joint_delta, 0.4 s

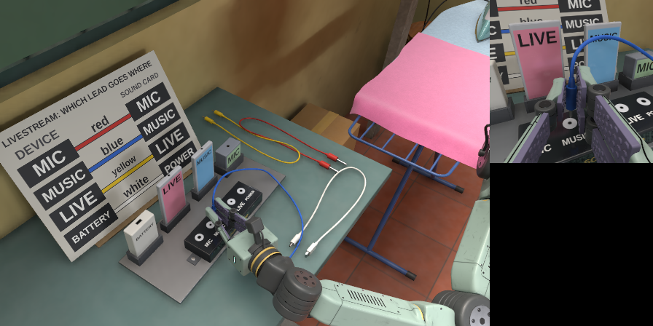R joints -119 63 60 83 55 56 62, 538 575 97, 100 -2 -8, -2 -100 -5, 10. Torso joints 574. Base. Camera 61 892 810, 55 -45 -71, -63 -78 1

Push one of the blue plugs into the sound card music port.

R502451496518514452488490
